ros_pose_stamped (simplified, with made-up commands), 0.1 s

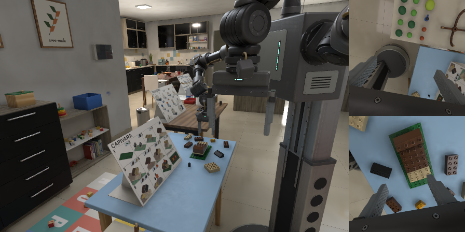R 241 -380 141, 0 0 -100, 78 -63 0, 74. L 402 340 457, 0 0 -100, 81 -59 0, 110. Base. Camera 608 743 619, -14 -94 -30, -99 16 -3
right_pose: {position: {x: 0.2409, y: -0.3801, z: 0.1413}, orientation: {x: -0.902, y: -0.431, z: 0.000, w: 0.001}}
right_gripper: {position: 0.0744}
left_pose: {position: {x: 0.4018, y: 0.3399, z: 0.4565}, orientation: {x: -0.891, y: -0.454, z: 0.000, w: 0.002}}
left_gripper: {position: 0.1100}
base: {forward: 0.0000, left: 0.0000, turn_left: 0.000}

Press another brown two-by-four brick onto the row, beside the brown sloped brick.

right_pose: {position: {x: 0.2400, y: -0.3805, z: 0.1416}, orientation: {x: -0.902, y: -0.431, z: 0.000, w: 0.001}}
left_pose: {position: {x: 0.4013, y: 0.3398, z: 0.4565}, orientation: {x: -0.891, y: -0.454, z: 0.000, w: 0.002}}
base: {forward: -0.0008, left: 0.0000, turn_left: -0.082}
